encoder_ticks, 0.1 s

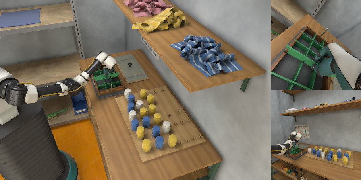R joints 64 7 51 37 -89 -53, 682 -199 79, 3 4 -100, 58 82 5, 0, tips 15 38 124, 23 50 126, 5 51 123, -10 40 60, -20 39 54. Torso joints 319. Base. Camera -306 -1186 1116, 62 44 -65, 59 -81 0
2778,2126,2629,2471,1032,1446,0,15,38,124,23,50,126,5,51,123,-10,40,60,-20,39,54,319,0,0,2048

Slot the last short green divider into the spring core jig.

2777,2126,2617,2471,1042,1439,0,21,75,103,18,31,116,5,37,115,-10,40,59,-20,38,54,320,0,0,2048
